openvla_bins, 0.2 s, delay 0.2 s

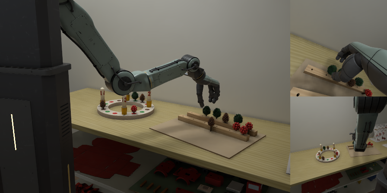R 311 26 1441, 11 93 35, 80 -29 52, 52, tips 19 20 149, 31 91 150, 8 92 150, -13 48 79. Base. Camera 506, 1 -96 -26

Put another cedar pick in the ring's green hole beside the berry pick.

127 137 131 128 128 128 117 128 128 128 128 128 128 128 128 128 128 128 128 128 128 128
